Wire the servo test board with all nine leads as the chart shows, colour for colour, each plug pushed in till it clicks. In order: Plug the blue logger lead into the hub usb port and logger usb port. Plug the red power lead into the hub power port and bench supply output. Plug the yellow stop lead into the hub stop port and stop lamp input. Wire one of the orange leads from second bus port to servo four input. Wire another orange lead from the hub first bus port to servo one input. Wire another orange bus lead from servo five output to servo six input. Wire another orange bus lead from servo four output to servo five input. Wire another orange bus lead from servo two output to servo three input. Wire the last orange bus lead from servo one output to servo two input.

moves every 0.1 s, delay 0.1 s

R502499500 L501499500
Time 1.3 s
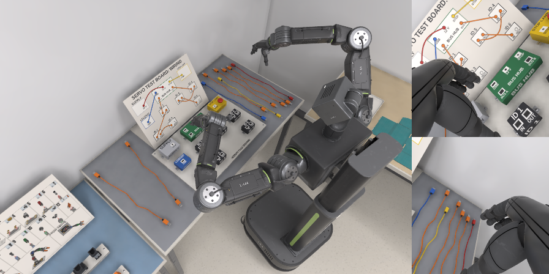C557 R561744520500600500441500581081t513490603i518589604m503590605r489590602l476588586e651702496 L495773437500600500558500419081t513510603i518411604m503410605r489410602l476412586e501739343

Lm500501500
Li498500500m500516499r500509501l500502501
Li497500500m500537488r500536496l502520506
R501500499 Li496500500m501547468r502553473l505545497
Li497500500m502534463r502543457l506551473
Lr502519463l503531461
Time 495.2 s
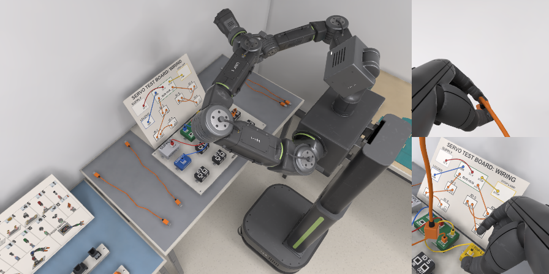C557 R533747490481591462410500544022t513516605i513563606m505537562r492533555l482533550e635704516 L513662480472552581544582462002t513471605i513451606m506462553r491464547l482465543e504666366

hold
hold
hold
hold
hold
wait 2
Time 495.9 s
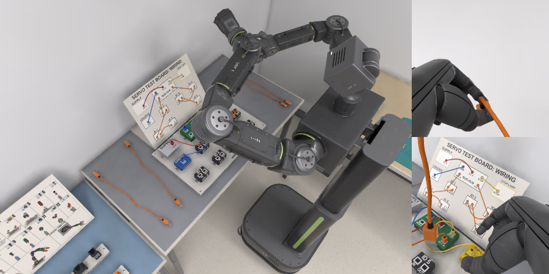C557 R533747490481591462410500544022t513516605i513563606m505537562r492533555l482533550e635704516 L513662480472552581544582462002t513471605i513451606m506462553r491464547l482465543e504666366

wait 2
R499500497500497500500t500501500i500498500
R497501495500494499500t500506499i500493499m500500499
R494501491500489499500t500501500i500499500m499500500
R491502488500485498500m500500501
R489502484500482497500i500502500m500500501
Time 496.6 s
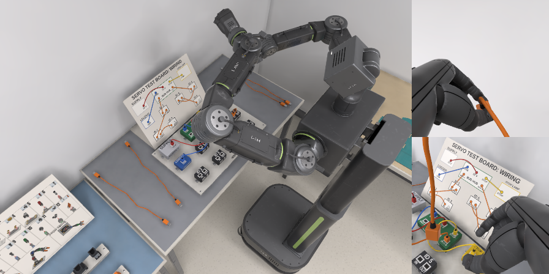C557 R532747489484591461408501539017t513519604i513559605m505537562r492533555l482533550e634704516 L513662480472552581544582463002t513471605i513451606m506462553r491464547l482465543e504666366

R488503482500481497500
R490502480500483498500
R492502479499487498500
R495500478500492499500
R496500478
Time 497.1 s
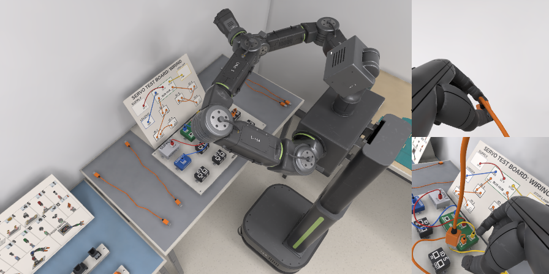C557 R528749482497591459401504516019t513517605i513561605m505537563r492533555l482533550e625705515 L513662480472552581544582462002t513471605i513451606m506462553r491464547l482465543e504666366

R498499481
R499499486
R500499492
hold
hold
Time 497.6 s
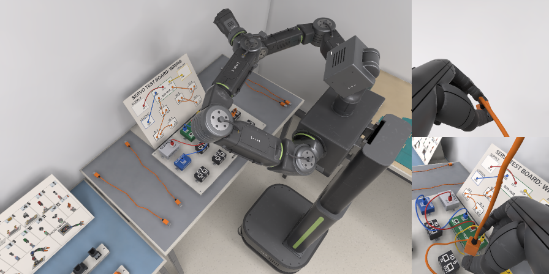C557 R526749476499591459401505513019t513517605i513561605m505537563r492533555l482533550e622705514 L513662479472552581544582463002t513471605i513451606m506462553r491464547l482465543e504666366

hold
Rt500504500i500498500
Rt500506500i500496500
Rt500506500i500496500
Rt500505500i500496500
Rt500505500i500496500
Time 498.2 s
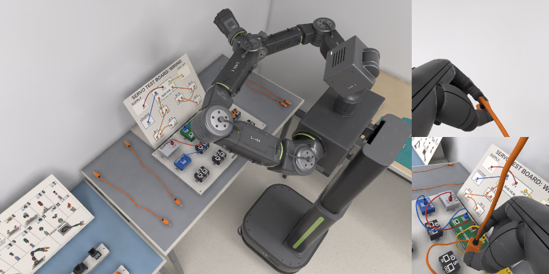C557 R526749475499591459401505513012t513522605i513558605m505537563r492533555l482533550e622705514 L513662479472552581544582463002t512471605i513451606m506462553r491464547l482465543e504666366

Rt500504500i500496500
Rt500505500i500495500
Rt500505500i500495500
Rt500505500i500495500
Rt500502499i500498499
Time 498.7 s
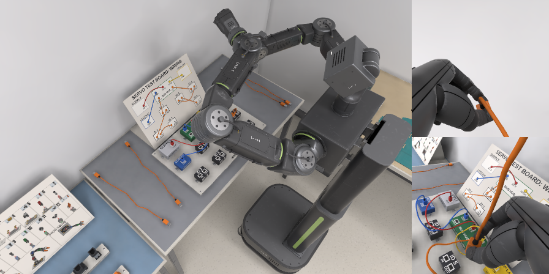C557 R526749475499591459401505513003t513529605i513552606m505537563r492533555l482533550e622705514 L513662479472552581544582463002t512471605i513451606m506462553r491464547l482465543e504666366

Rt500508497i501492497m500500498r500500499l500500499
Rt501515494i502485494m500500497r500500498l500500498
Rt502520492i503482492r500500497l501500498
Rt502518493m500500497l501500498
Rt502518493i503482493r500500498l501501498
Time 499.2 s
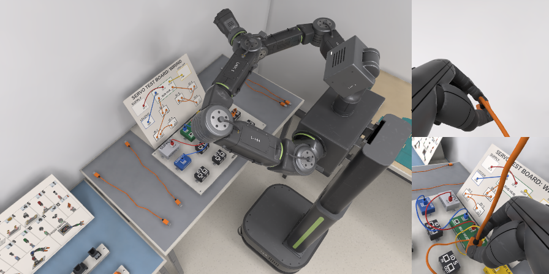C557 R526749475499591459401505513001t513530604i513550605m505537560r492533553l482533548e622705514 L513662479472552581544582463002t512471605i513451606m506462553r491464547l482465543e504666366

Rm500500497r500500498
Rr500500498l500500498
hold
Rm500500497r500500498l500500498
R499500498500501500500 L499502496499500500500
R496501497 L495506491498500499500
R490503495500503501500m500500498r500501499l500501499e488499497 L488513482497500497500
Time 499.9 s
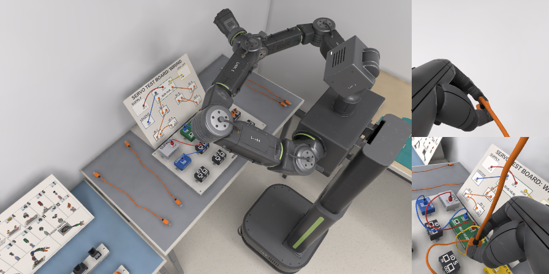C557 R526749475499591459401505513001t513530604i513550605m505537555r492533549l482534544e622705514 L513663479472552581544582462002t512471605i513451606m506462553r491464547l482465543e504666366

R483505493500506501500e482498495 L479521472496500495500
R476507492500508502500 L472529462494500493500
R472508490500509502500 L467534456493500492500e492523451
R471509490500509502500m500501499r500501499l500501499 L466536453493500491500e495525448
R471509490500510503500 L466537453492500491500e498526446
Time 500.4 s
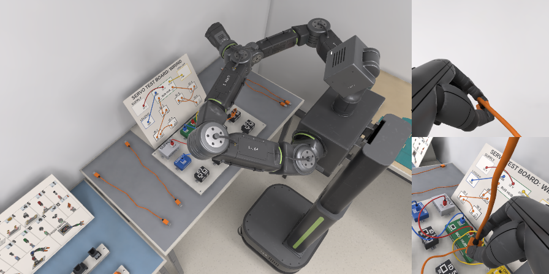C557 R519751473495591459402504520001t513530604i513550605m505537553r492534548l482534544e615705513 L505672469476559577549576457002t512471605i513451606m506462553r491464547l482465543e501672354

R471509491500510503500 L466538453492500491500e502527449
R470509491500510503500 L466538453492500491500
R470510491500510503500r499501499 L466538453492500490500
R470510490500510503500 L465538453492500490500
R471509490500510503500 L465537453492500491500
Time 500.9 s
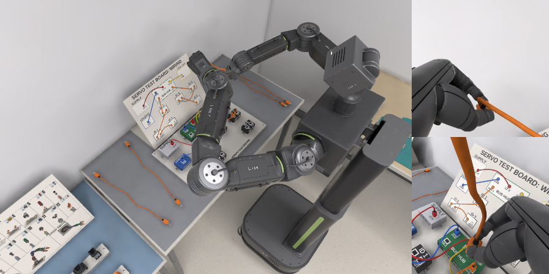C557 R506755470487590460406501533001t513530604i513550605m505538552r492535547l482535543e604707508 L490687450484569571558565450002t512471605i513451606m506462553r491464547l482465543e501683332

R471509491500510502500 L465537453492500491500
R471509491500510502500 L466537454492500491500
R471509491500510502500 L466537454492500491500
R471509491500510503500 L466537454492499491500
R472511492500510503500e475510478 L466538454492499491500
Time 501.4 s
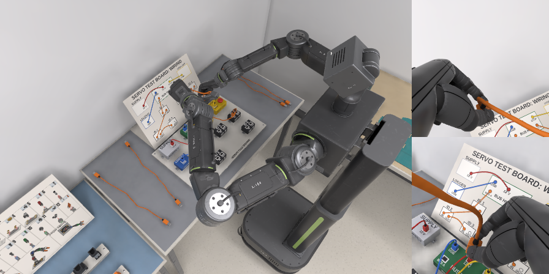C557 R493759466479590462411499545001t513530604i513550605m505538552r491536547l482535543e593711501 L476703430493578563565551444002t512471605i513451606m506462553r491464547l482465543e507695317

R476514493500509503500e477509479 L466538454492500491500
R482519494500508502500e483511482 L467538455492500491500
R489524495500506502500 L472540460492500491500
R495529496500505501500 L481543470492500491500
R498531497500504501500 L494548484492500492500
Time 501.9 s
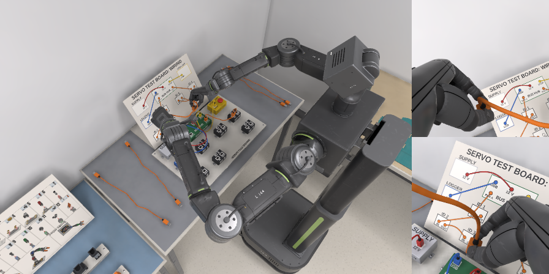C557 R483766463473589464417497555001t512530604i513550605m505538552r491536547l482535543e585715494 L462719412504584554571536440002t512471605i513451606m506462553r491464547l482465543e512703309

R500533498500503501500t503519493 L507553500491500492500t503479491
R500533498501503501500 L518558511491500492500
R500533498501503501500 L524560517492500491500
R500533497500503501500 L526561519492499491500
R500534496500503501500e495520486 L527561520493499491500
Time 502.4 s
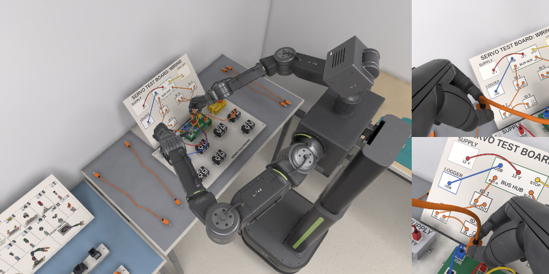C557 R482779462470589466420496559001t513530604i513550605m505538552r491536547l482535543e584724490 L463741411514589544575520436002t512471604i513451606m506462553r491464547l482465543e511704310

R500533497500503501500 L526562521493500492500
R499532496500503501500 L525562522494500494500
R497528494 L522562521495500495500
R494523491500502501500 L521560520497500496500
R492516488 L518552518498500497500
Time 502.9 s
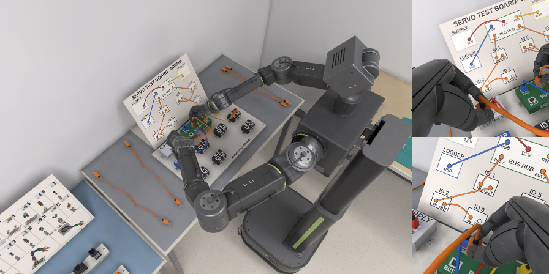C557 R481792461468589467422495562001t513530604i513550605m505538552r491536547l482535543e582732484 L473767419524590536576506436001t512470604i513451606m506462553r491464547l482465543e504705320

R492509488 L514541514
R494504491 L510526509
R498501494 L506514505
L504505502
hold
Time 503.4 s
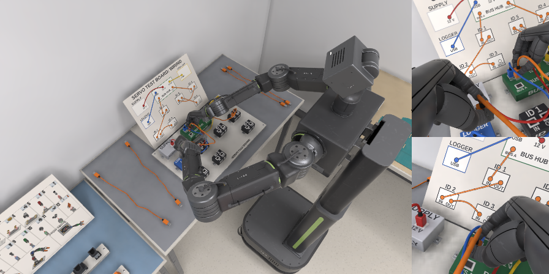C557 R478797457467589467423495563001t513530604i513550605m505538552r491536547l482535543e579736478 L478783424526590534576502436001t512470604i513451606m506462553r491464547l482465543e499710328

hold
Rt504518492
Rt502519492i503481492
Lt503481492
R502498501
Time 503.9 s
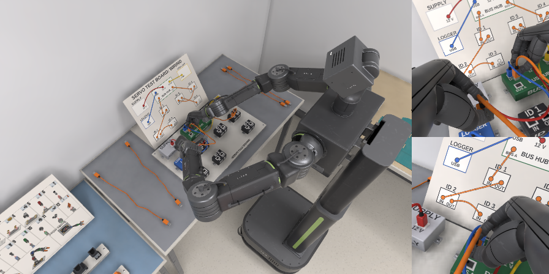C557 R478797457467589467423495563001t513531604i515550605m505538552r491536547l482535543e579736478 L478783424526590534576502436001t512470604i513451606m506462553r491464547l482465543e499710329

L502499501
hold
L502499501
hold
hold
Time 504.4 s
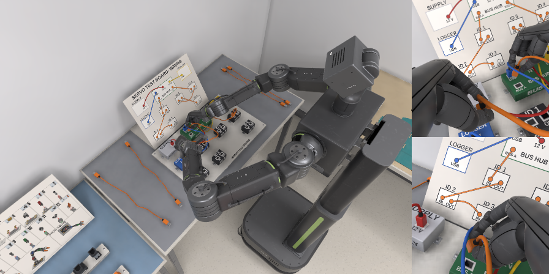C557 R478797457467589467423495563000t507533603i520548605m505538552r491536547l482535543e579736478 L478783424526590534576502436002t513471604i513451606m506462553r491464547l482465543e499710329

hold
R502501500500501500500e500505496
R502505500499501499500e501509494
R502510500497503499500e501512491
R503514501496503498500e500513489
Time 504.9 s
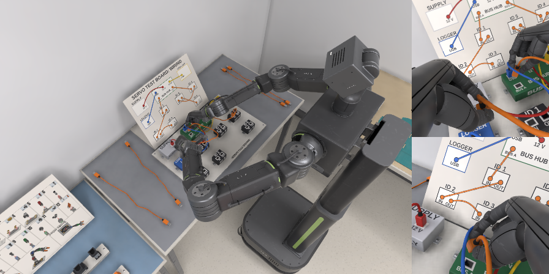C557 R478797457467589467423495564000t507533603i520548605m505538552r491536547l482535543e580737478 L478783424526590534576502436002t513471604i513451606m506462553r491464547l482465543e499710329

R502514501496504499500
R503514501497503499500
R502511500
R502509500
R502507500
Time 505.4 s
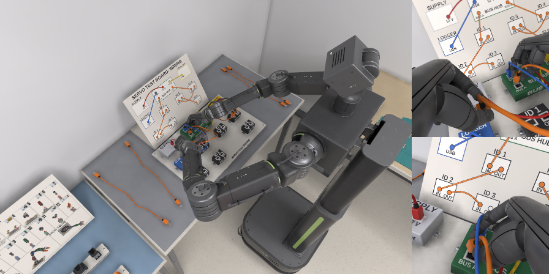C557 R478803457467588464426500567000t507533603i520548605m505538552r491536547l482535543e580741474 L478783424526590534576502436002t513471604i513451606m506462553r491464547l482465543e499710329

R502506500
R501507500
R501507500
hold
hold
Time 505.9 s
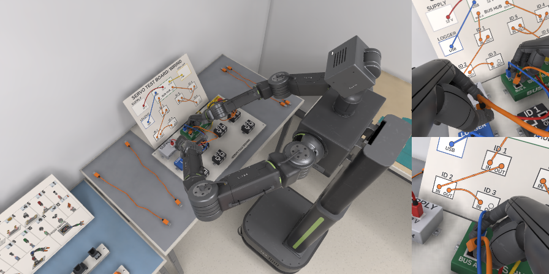C557 R478804457467587464426499567000t505534602i520547605m505538552r491536547l482535543e580742473 L478783424526590534576502436002t513471604i513451606m506462553r491464547l482465543e499710329

hold
hold
hold
hold
hold
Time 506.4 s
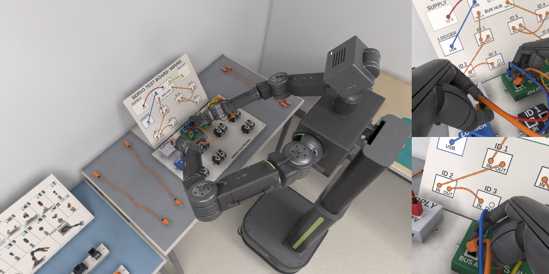C557 R478805457467587464426499567000t503536601i520545604m505538552r491536547l482535543e580742473 L478783424526590534576502436002t513471604i513451606m506462553r491464547l482465543e499710329

hold
hold
R502502500t512522490i498479488m500500501
Rt513526486i499475484
R502502500t514526486i500474483
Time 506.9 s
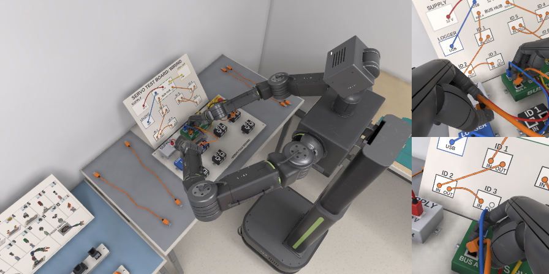C557 R478805457467587464426499567000t502537601i519545604m505538553r491536547l482535543e580742473 L478783424526590534576502436002t513471604i513451606m506462553r491464547l482465543e499710329

Ri503474483
R502503500t519520490i503480487m500500499
R502503500t519518492i502487492
R502505500
R503507500
